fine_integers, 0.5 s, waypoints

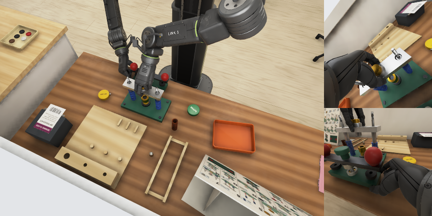R 360 -113 25, 0 68 -74, 100 0 0, 22, tips 12 16 104, 12 64 105, 5 37 53, -8 36 47, -18 35 43. L 471 -4 138, 0 -2 -100, -100 0 0, 36, tips 12 -15 104, 20 -64 105, 5 -64 105, -8 -35 47, -18 -35 43. Base. Camera 850 268 798, -43 -22 -87, -41 91 -3
36040,-11294,2488,-17849,-17938,-6985,2189,1249,1608,10432,1247,6377,10543,544,3736,5311,-820,3626,4698,-1834,3501,4323,47077,-446,13753,22074,-22114,221,3579,1202,-1535,10447,2008,-6366,10520,520,-6382,10503,-826,-3541,4710,-1850,-3484,4269,0,0,0

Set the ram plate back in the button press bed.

36041,-11339,2524,-17858,-17941,-6986,729,1692,5371,8838,1838,2623,8940,546,3742,5309,-833,3559,4659,-1807,3503,4326,47083,-454,11330,22076,-22116,229,2083,1675,-5336,8938,1795,-4280,9931,475,-4676,9970,-831,-3569,4675,-1827,-3502,4247,-4,3,-3
